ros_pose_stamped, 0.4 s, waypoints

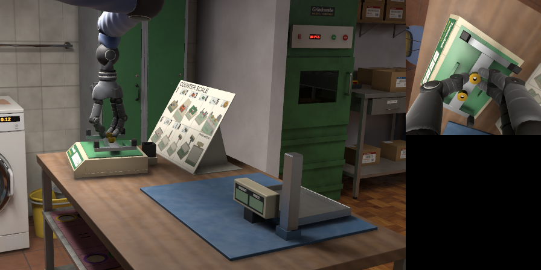R 706 186 116, -1 0 -100, 96 27 -1, 16, tips 0 -20 176, 15 19 178, -15 19 178. Base. Camera 44 -1461 493, 53 82 -21, 85 -53 3
pose: {position: {x: 0.7064, y: 0.1856, z: 0.1162}, orientation: {x: -0.603, y: -0.798, z: 0.002, w: 0.003}}
gripper: {position: 0.0163}
thumb: {thumb_x: 0.0000, thumb_y: -0.0198, thumb_z: 0.1764}
index: {index_x: 0.0152, index_y: 0.0187, index_z: 0.1779}
middle: {middle_x: -0.0152, middle_y: 0.0193, middle_z: 0.1777}
base: {forward: 0.0000, left: 0.0000, turn_left: 0.000}

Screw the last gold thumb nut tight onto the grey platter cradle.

pose: {position: {x: 0.7084, y: 0.1851, z: 0.1190}, orientation: {x: -0.246, y: -0.969, z: 0.002, w: 0.003}}
gripper: {position: 0.0292}
thumb: {thumb_x: 0.0000, thumb_y: -0.0270, thumb_z: 0.1765}
index: {index_x: 0.0152, index_y: 0.0259, index_z: 0.1780}
middle: {middle_x: -0.0152, middle_y: 0.0253, middle_z: 0.1777}
base: {forward: 0.0001, left: 0.0000, turn_left: 0.000}
